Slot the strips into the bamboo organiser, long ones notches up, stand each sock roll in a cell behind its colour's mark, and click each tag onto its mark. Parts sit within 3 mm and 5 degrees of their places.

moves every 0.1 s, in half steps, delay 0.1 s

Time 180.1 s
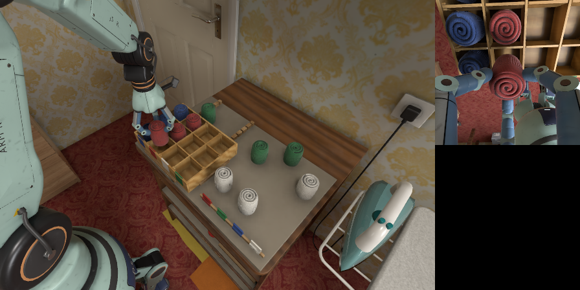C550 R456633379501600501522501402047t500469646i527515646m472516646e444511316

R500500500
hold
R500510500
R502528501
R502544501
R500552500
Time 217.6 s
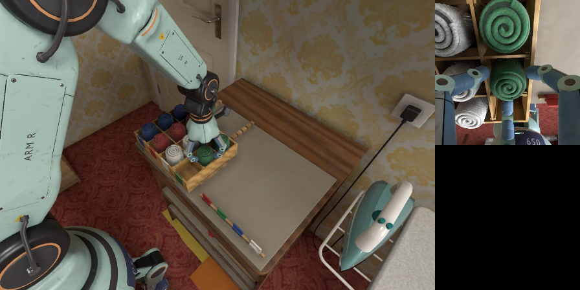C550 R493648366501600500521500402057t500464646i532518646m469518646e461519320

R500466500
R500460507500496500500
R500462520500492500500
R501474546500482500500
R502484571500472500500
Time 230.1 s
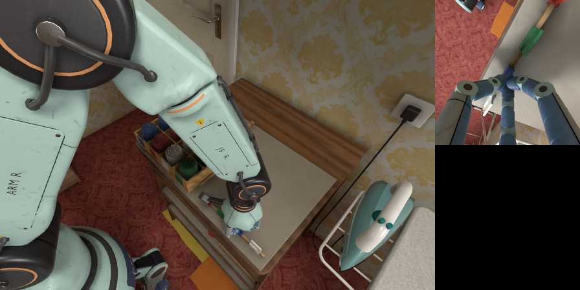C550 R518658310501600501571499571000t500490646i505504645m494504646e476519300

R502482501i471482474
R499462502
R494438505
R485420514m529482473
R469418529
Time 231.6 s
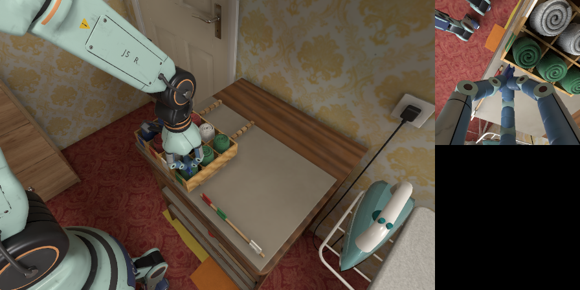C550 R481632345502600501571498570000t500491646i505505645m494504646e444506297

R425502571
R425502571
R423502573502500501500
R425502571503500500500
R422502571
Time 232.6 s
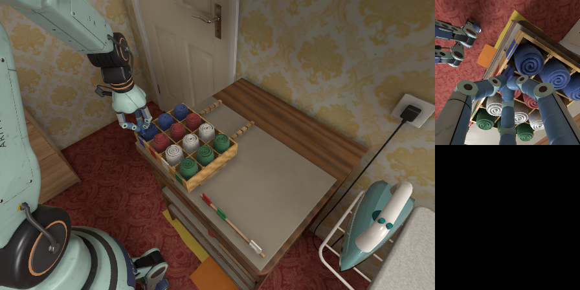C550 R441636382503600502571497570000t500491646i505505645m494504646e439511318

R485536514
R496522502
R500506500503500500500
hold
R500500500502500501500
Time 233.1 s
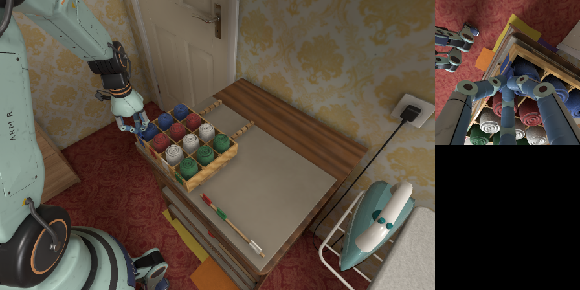C550 R438642385503600503571496570000t500491646i505505645m494504646e439515325

hold
hold
R498506499500498500500
R500510497500496500500
R501512498
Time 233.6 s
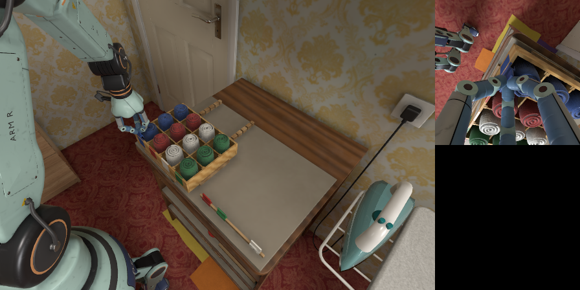C550 R438643385502600503570496571000t500491646i505505645m494504646e439515325

R500512500
R500508500
R500504500
hold
hold
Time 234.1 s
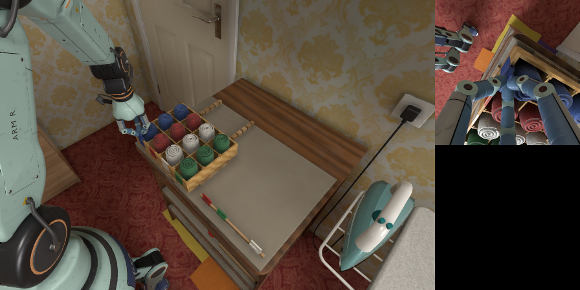C550 R438645385502600503570496571000t500491646i505505645m494504646e439516327

Rt500520488i478486482m523486481
Rt500507497i492495495m508495495
Rt500499500i501500500m499500500
Rt500497500i502501500m498501500
Rt500496499i504502499m496502499
Rt500494499i507503500m493503499
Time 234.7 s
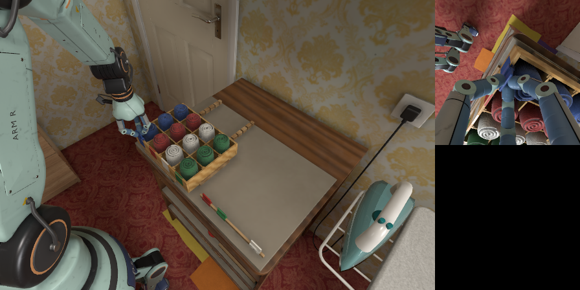C550 R438645385502600503570496571005t500487647i507506646m492506647e439516327

Rt500494500m494503500
Rt500498501i505501502
R500498500
R500494500
R500492500i501500500
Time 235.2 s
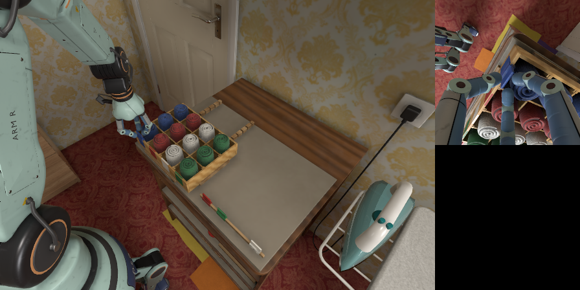C550 R438645385502600503570496571017t500483647i514508647m486509646e439516327

R500492500
R499494502
hold
hold
hold
R493498492499502502500
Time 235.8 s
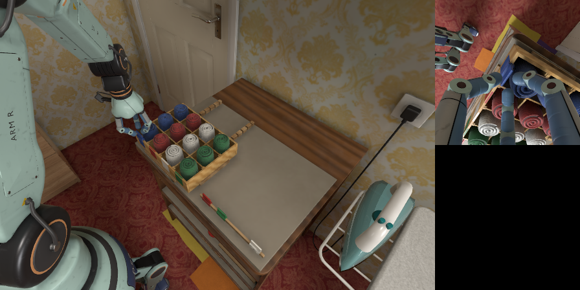C550 R438643385502600503570496571018t500483647i515508647m486509646e439515326

R487498488495504504500
R489502492
R497508498
R502510501
R501512498
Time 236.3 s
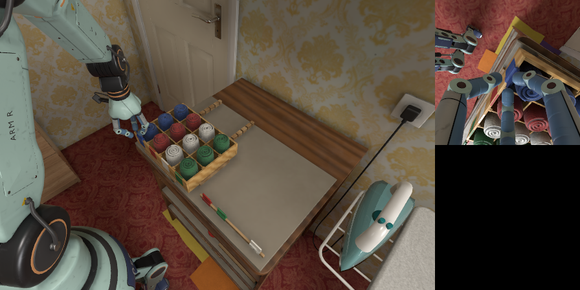C550 R436644383501600501571499570018t500483647i515508647m486509646e438515326

R501514498m499500501
R500516497i501502501
R500518497
hold
Ri500503502m498501502
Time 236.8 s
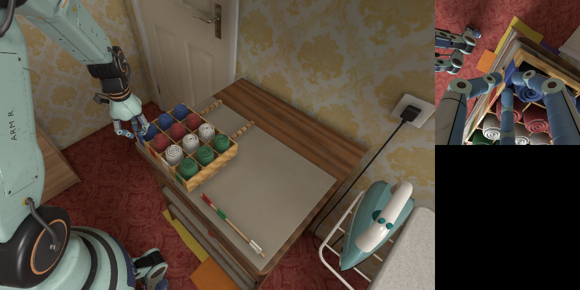C550 R436644384501600502571498570017t500483647i515507645m486508645e438515326

hold
R500512497
R505498494i501504503m497502503
R514482485
R538470469m499501501
R561468448i499499499m501499499
R575478436
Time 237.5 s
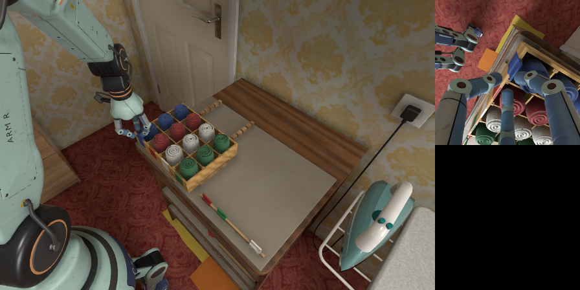C550 R440641380501600501571499570021t500483647i516511648m484510648e440513321

R580490433i499498499
R582498434i500499499
R584500431
R583500429
R581500431498502499500
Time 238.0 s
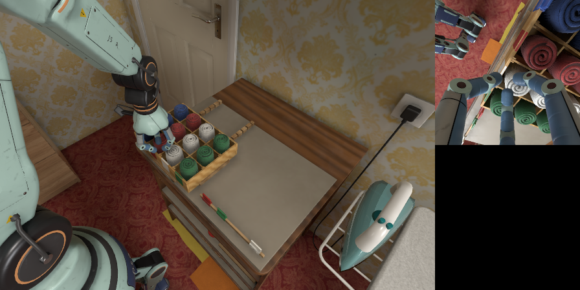C550 R462638362500600501571499570018t500483647i515509647m485509647e445508307

R583500432
R583502432
R579506434
R578514436
R565532446
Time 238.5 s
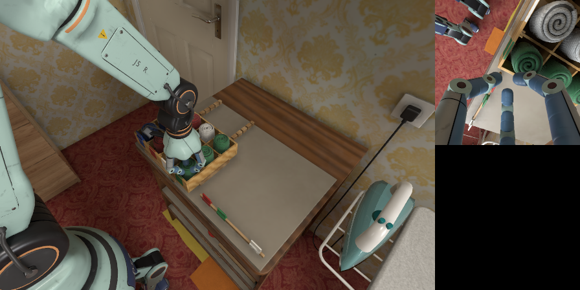C550 R484638342500600501572499570018t500483647i515509647m485509647e449508301

R555548456
R532548474
R514540488
R502522497
R500508500
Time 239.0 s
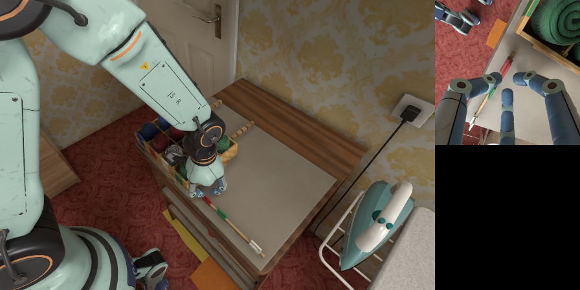C550 R496649333500600501572499570018t500483647i515509647m485509647e459512305

hold
hold
R502516501
R502532501500498500500
R502534501
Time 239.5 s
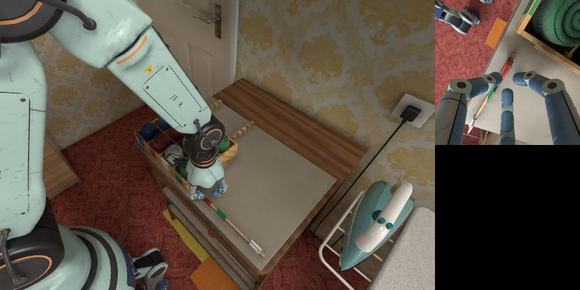C550 R496651333501600500572499570018t500483647i515509647m485509647e461513306

R500526500t500506500i496497500m505497500
R498516499
R500508500t500506500i496497500m506497500
Rt500506500i495497500m506497500
Rt500501499i495497500m502499499
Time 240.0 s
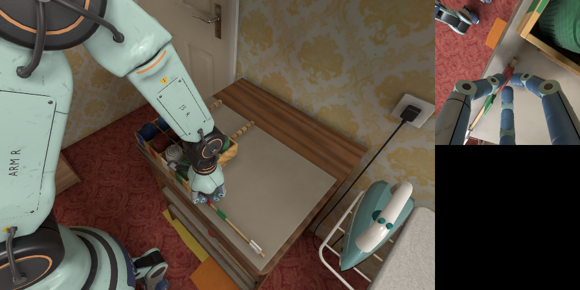C550 R496657333501600500571499570009t500488647i511507647m489506647e466517309

Rt500500499i495497500
Ri494496499
Rt500509496i493495495m509494495
Rt500519490i482489486m520488487
Rt500527483i473483475m529482476
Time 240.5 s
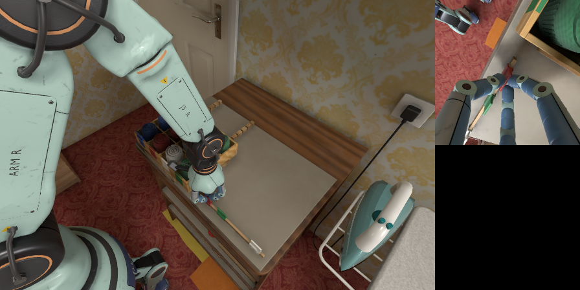C550 R497658333501600500571499570004t500488647i507505648m492505646e466517309

Rt500527482i471482473m529482474
R500496500i472482474m528482475
R500482500m527482476
R499462502
R494438505
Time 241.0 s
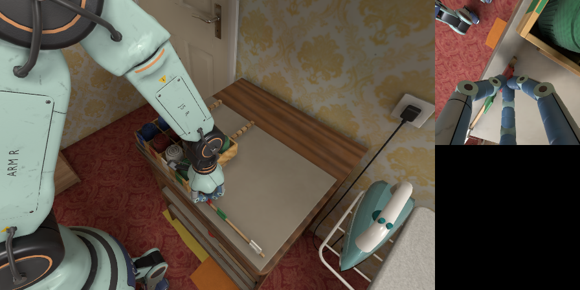C550 R496657333501600500571499570000t500491646i506504646m495505645e464516308

R486422512
R470418527
R453428540500500500500i473481475m526481476
R438450553
R428470563502500501500
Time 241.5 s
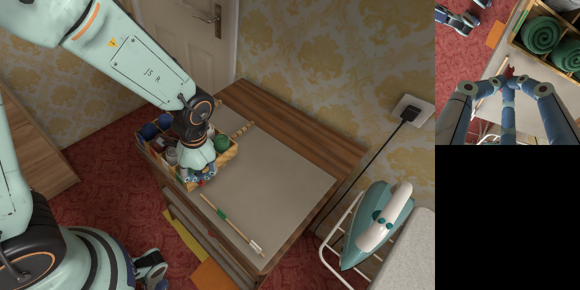C550 R490636338501600501571498570000t500491646i506504646m495505645e448507299

R424488565502500501500
R421498569
R421502569502500501500
R423504567
R424508565
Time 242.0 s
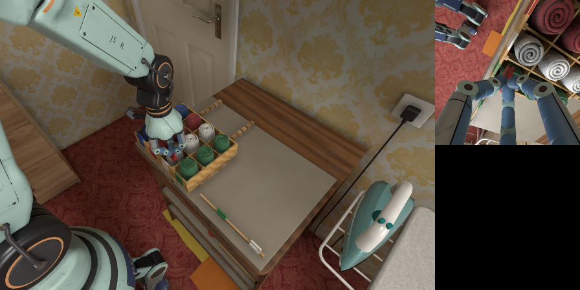C550 R469632356502600501571498570000t500491646i506504646m495504645e443506301

R426514562502500501500t500526483i474480475m526480476
R439526552503500500500
R452538541
R472540524
R490536510
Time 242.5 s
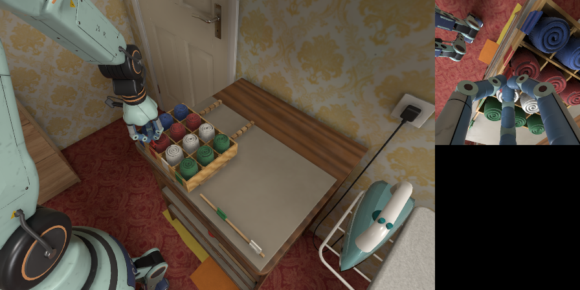C550 R451637371503600502571496570000t500491646i506504646m495504645e442510313

R499522502
R501508498
R500502497502500501500m525479476
hold
hold
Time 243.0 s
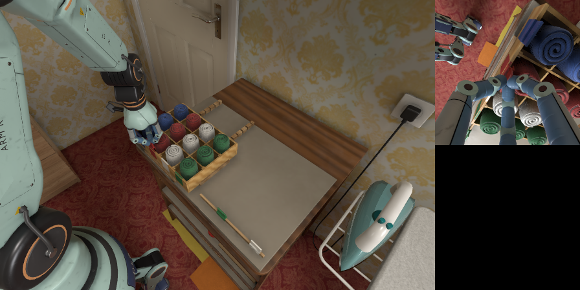C550 R450642373502600503571497570000t500491646i506504646m495504645e443512317

R500504500
R498510499503500500500
R498514499
R500512500
R501508498
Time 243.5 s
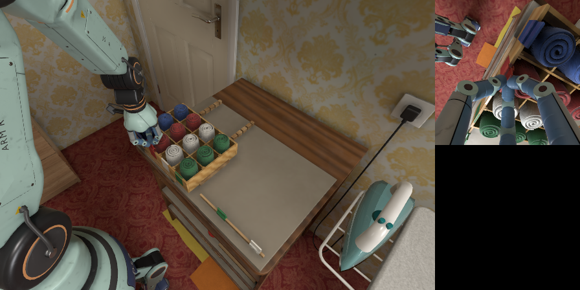C550 R450644373502600504571495570000t500490646i506504646m495504645e443512318

Ri475480475m524479476
R500500500
hold
Rt500521488i480485483m520485484
Rt500507496i493494495m507494495
Rt500499500i501500500m499500500
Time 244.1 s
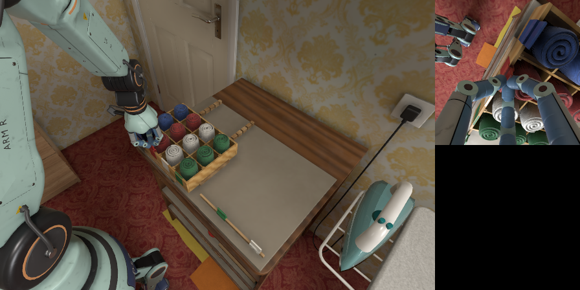C550 R450645372502600504571495570000t500490646i506504646m495504645e443512318

Rt500497500i503501500m497501500
Rt500496500i504502500m496502500
Rt500494499i506503500m493503500
Ri506503500m493503501
Rt500498500
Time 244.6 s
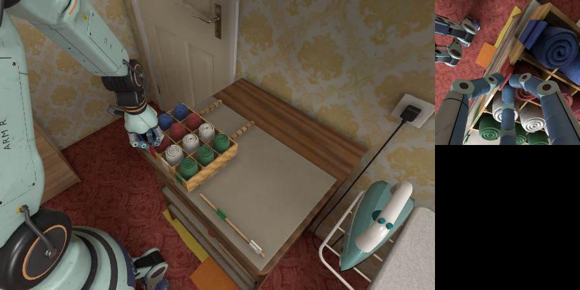C550 R450645372502600504571496570010t500484647i510506646m491506645e443512318

hold
R500496500t500501500
R500492500
R500492500
R500494500
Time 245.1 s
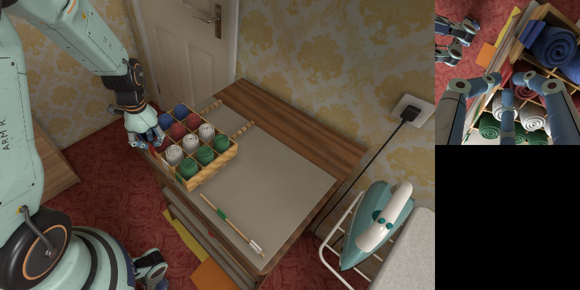C550 R450644372502600504571495570018t500483646i514508646m486509646e443512318

R500496500
hold
hold
R492498494496500502500
R486498489494500505500
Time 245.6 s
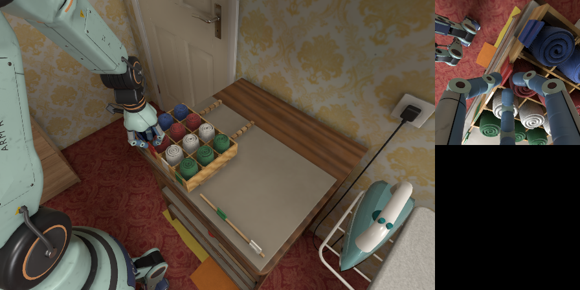C550 R450643372502600504571495570018t500483646i514509646m486509646e443512317

R490504493
R498508499
R500510500
R500510500
R498514499
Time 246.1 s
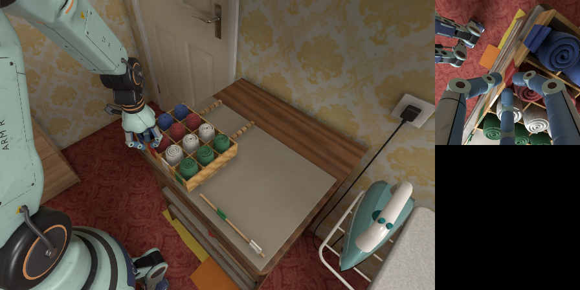C550 R448644371500600501571499570017t500483646i514508646m486508646e443512318

R498516499i500501501m499501501
R498516499
R500514497497500500500i501501502m499501502
hold
hold
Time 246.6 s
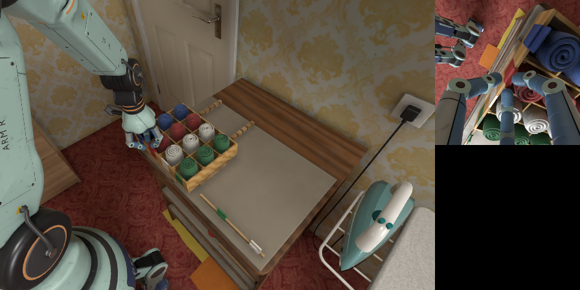C550 R448644371501600502571498570017t500483646i514508645m486508645e443512318

R502500494
R510484487i501502502m499502502
R533472469
R556468452i499500500m501500500
R570476440i499499499
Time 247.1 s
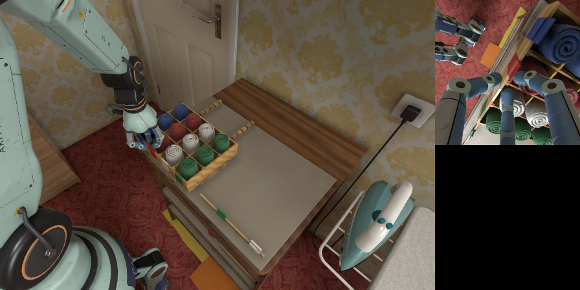C550 R451641368500600501571499570020t500483646i516510648m485509647e443510314

R575488433m500499499
R576496432
R577498430
R579500431
R577500433
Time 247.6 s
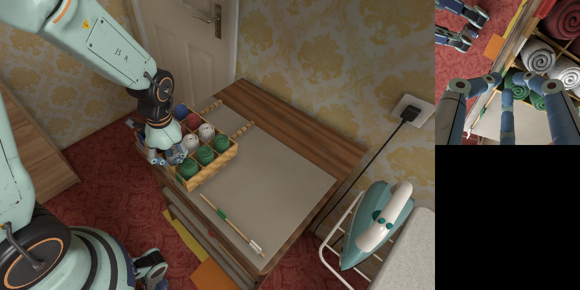C550 R472638350500600501571499570018t500483646i514509647m485508646e445507302

R577500433
R576500435
R577500433
R579500431
R579502431
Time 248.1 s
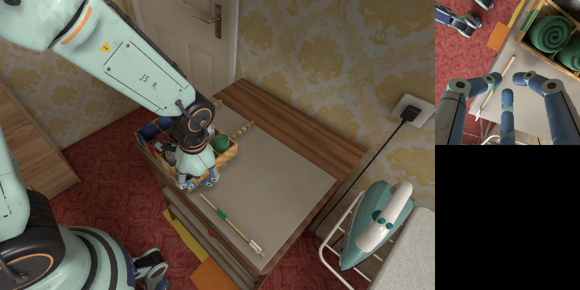C550 R493638331500600501571499570018t500483646i514509647m485508646e450507298

R577502433
R577500433
R577502433
R575510436
R571518438
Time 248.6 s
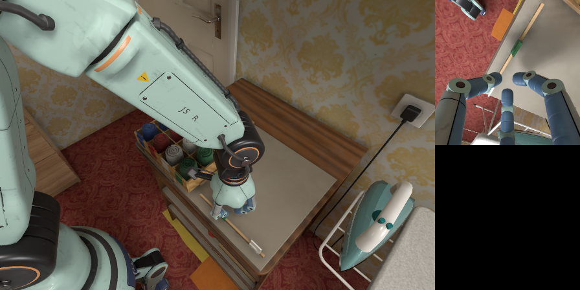C550 R514638312500600501571500570018t500483646i514509647m485508646e459510295

R560534450
R548548459498502499500
R529546474
R513538490500500497500
R501520498
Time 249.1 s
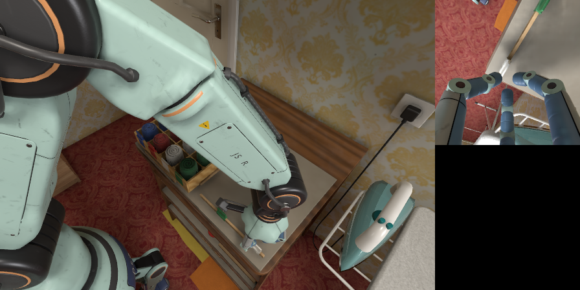C550 R529647299500600500572500570018t500483646i514509647m485508646e474517294

hold
R500500500
hold
R500504500
R500518500
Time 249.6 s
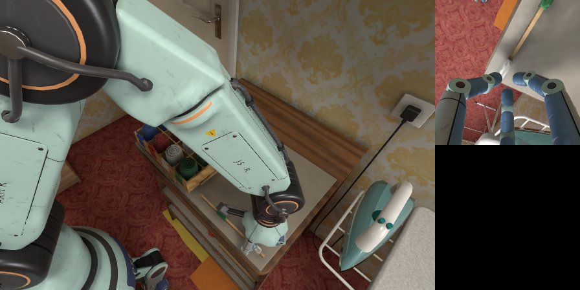C550 R529650299501600500571499570018t500483646i514509647m485508646e476518294

R500532500500498500500
R500532500
R501526498t500505500i496497500m504498500
R500516500
Rt500505500i496497500m504498500
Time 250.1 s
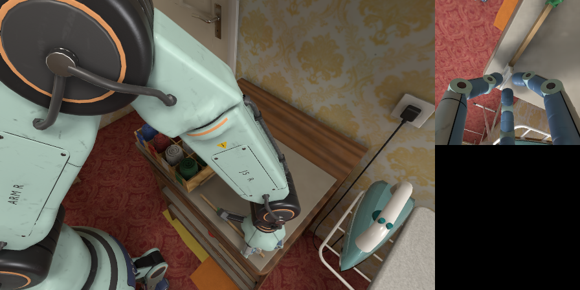C550 R529657299501600500571499571014t500485646i513507647m486508647e480522295

R500502500t500505500i495497500m504498500
Rt500503500i495497500m504498500
Rt500499500i500500499m504497500
Rm505497500
Ri501500499m505496499
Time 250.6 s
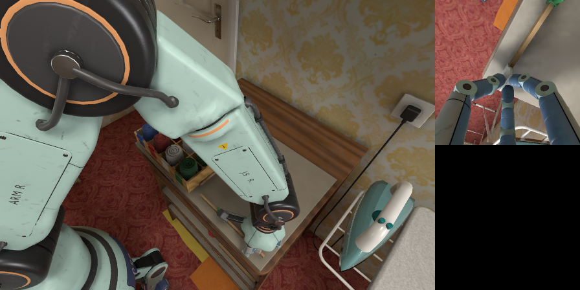C550 R529657299501600500571499571007t500487647i509506647m491506647e481522295

Rt500506498i493496497m507496496
Rt500517491i481489488m517490486
Rt500525485i472484478m526484476
R500498500t500526483i471483475m528482474
R500480500m527483475
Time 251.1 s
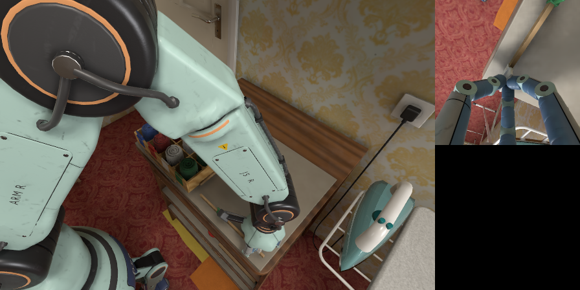C550 R529658299501600500571499571000t500490646i506504645m495504645e481522295

R499458502t500524484
R492432507m528483474
R482416517
R465416534
R447430548
